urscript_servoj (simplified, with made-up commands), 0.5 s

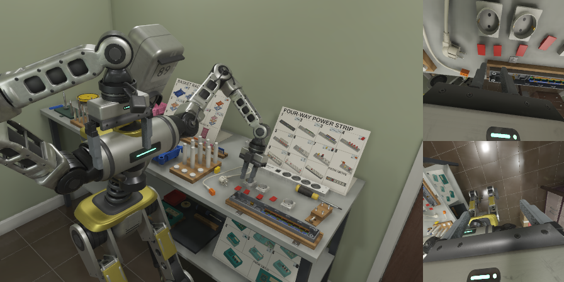R joints 164 40 -115 96 -33 112 -125, 282 -192 471, 0 0 -100, 0 -100 0, 110. L joints 26 121 -63 119 125 -54 71, 216 437 76, -3 -31 -95, 99 -10 0, 31. Torso joints 376. Base. Camera 775 -522 793, -55 70 -45, 77 64 5
right: servoj([2.8677, 0.6993, -2.0030, 1.6787, -0.5739, 1.9470, -2.1847])
right: rq_move(0)
left: servoj([0.4588, 2.1050, -1.0931, 2.0736, 2.1898, -0.9345, 1.2454])
left: rq_move(182)
set_torso([0.376])
set_base([0.000, 0.000, 0.0000])

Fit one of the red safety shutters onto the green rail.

left: servoj([0.5313, 2.1861, -1.2981, 2.0814, 2.2859, -0.8632, 1.1650])
